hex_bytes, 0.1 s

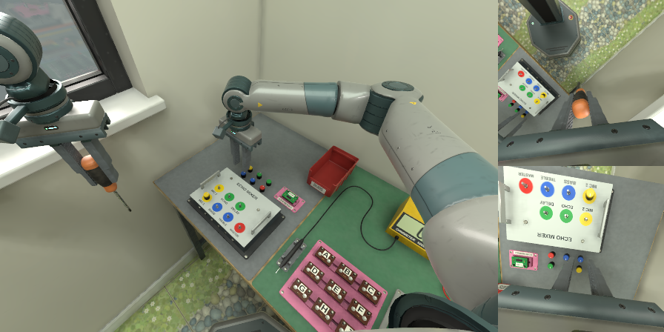R -25 554 491, 0 100 0, -72 0 69, 34. L -311 372 292, 0 100 0, -98 0 -22, 29. Base. Head -12 49. Camera 629, 0 75 66, 100 0 0

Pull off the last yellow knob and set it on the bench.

8FF7FC7EF800800800BC9800800800800800800FFF800800800800800
